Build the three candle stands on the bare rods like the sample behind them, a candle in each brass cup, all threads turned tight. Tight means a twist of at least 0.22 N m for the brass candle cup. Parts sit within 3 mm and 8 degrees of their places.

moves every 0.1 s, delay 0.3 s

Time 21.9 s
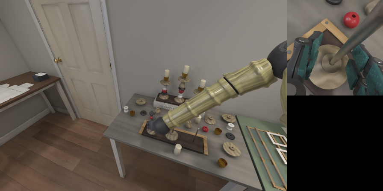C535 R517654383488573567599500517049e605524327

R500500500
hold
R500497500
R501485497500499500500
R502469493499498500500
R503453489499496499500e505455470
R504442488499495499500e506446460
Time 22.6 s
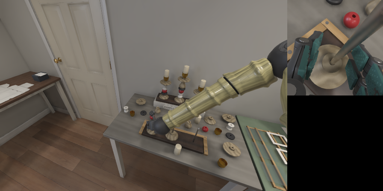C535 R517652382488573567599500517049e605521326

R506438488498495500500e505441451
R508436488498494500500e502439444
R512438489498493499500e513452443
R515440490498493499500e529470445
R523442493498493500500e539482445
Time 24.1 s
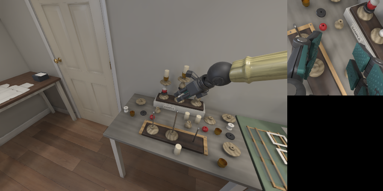C535 R557591378469579553587500550052e646496265

R509506504
R510507504500499499500
R511508505500499499500
R510507505499498500500e513521501
R509507504e521535501
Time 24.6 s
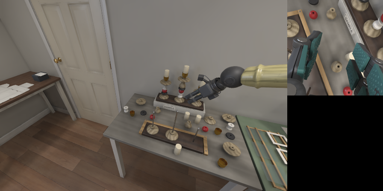C535 R574599384467580550583500556052e659511264

R509507504500498500500e526549501
R508507505e528561502
R505506504500499500500e522557503
R504505503500499500500e517550502
R506503502e515550500
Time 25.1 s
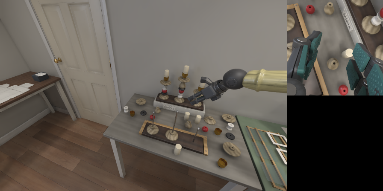C535 R578603386466581548581500558052e666526265

R506503502e512549501
Re508544503
R501502501e505542504
R502501501e504532501
Re502516500
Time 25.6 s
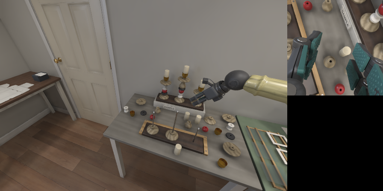C535 R582605388465581547581500559052e676558267

hold
R499500500
hold
hold
hold
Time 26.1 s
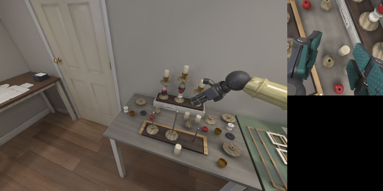C535 R583606388465581547581500559052e677567267

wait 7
R498499500
hold
hold
hold
R510500496500504500500
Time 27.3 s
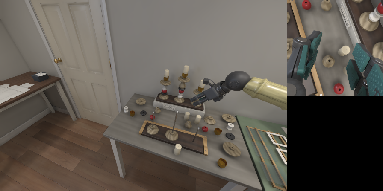C535 R583606388465581547581500559052e677567267

R523503495500509500500
R536513502500517500500
R544524512500524500497e505508488
R546533519499529499500e501510499
R545536522499533499500e499510506
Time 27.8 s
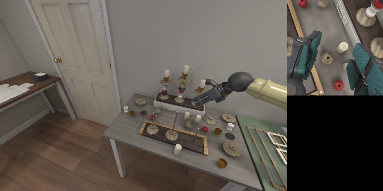C535 R589607387470581550586500551052e679567262

R543537523500536499500e496510514
R541540523500537499500
R538542524500536500500
R536543524500533500497e489514528
R532542521500528499500e488517528
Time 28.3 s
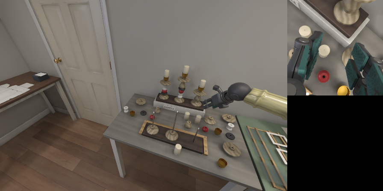C535 R612624397498582557600500502049e679572264

R525540517500523499500e489516526
R516531511500516499500
R507521505500509499500
R501510502
R499503501
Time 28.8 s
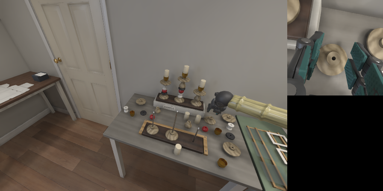C535 R630646408529582549586500449046e673578277

hold
R499500500500501500500
hold
hold
R501510498
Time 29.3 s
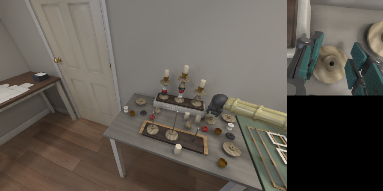C535 R632651409533582546582500442046e671580281

R503520497e500511499
R502520498e500512499
R501513500
R499507500
hold
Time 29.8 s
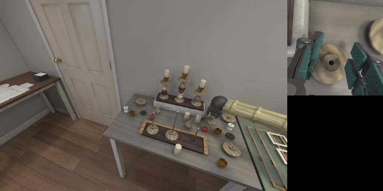C535 R633658409534582546581500442046e671584281

hold
hold
R500499500500500500460
R499499500500500500460
R499499499500500500460
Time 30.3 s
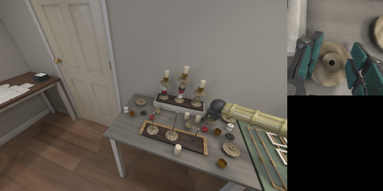C535 R633661409534582546581500442046e671585281

R499500499500500500467
R500497500
R499486499
R496471496500502500500e502491497
R488457488500504500500e504486494
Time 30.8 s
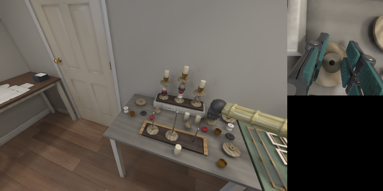C535 R633660409533582546581500442031e671585281

R481452479500505500500e503482494
R473453471500506499500e503482494
R467459466500507499500e502483496
R463466462499507500500e500484499
R462470460499508500500e498488503
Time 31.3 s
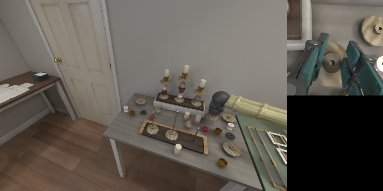C535 R626639400536582545577500436031e673576278

R461473459499508500500e497489505
R461475458499507500500e496486506
R463478460499506500500e495490508
R467480465499505500500e495491509
R474486474499503500500
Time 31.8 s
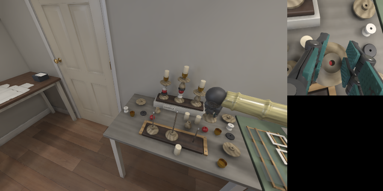C535 R608624381542582540569500428031e673570278

R483492483499502500500
R491496491
hold
hold
hold
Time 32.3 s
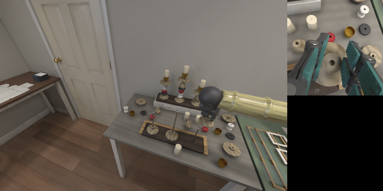C535 R595616366544582537564500423031e671565281

R486501493
R474501486e491483513
R472502484e488473514
R476501487e489475512
R485505491e492487509
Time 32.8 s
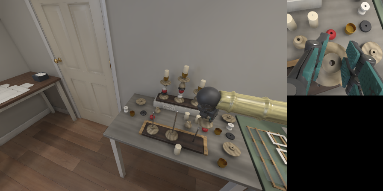C535 R590617364544582537564500423031e669565283

R494507497
R499510499
R499514499
R499527500e499514505
R499540501e501523506
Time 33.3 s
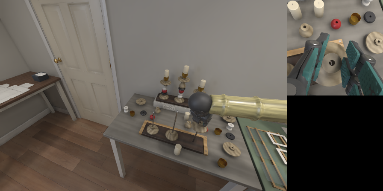C535 R582619359544582537564500423031e665556288

R500549501e500526507
R500551500e499526507
R499547499e498524507
R499538499e497519506
R499526499e499514503
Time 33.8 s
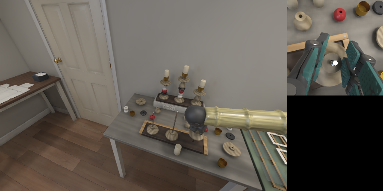C535 R582639359544582536564499423031e664565291

R500514500
R500505500
R499500500500500500519
hold
hold
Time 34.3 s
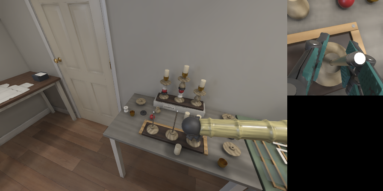C535 R582654359544582537564500423031e663573294

hold
hold
hold
R500484500500501500500
R501467500501502499500e501483497
R503450501501503499500e503477493
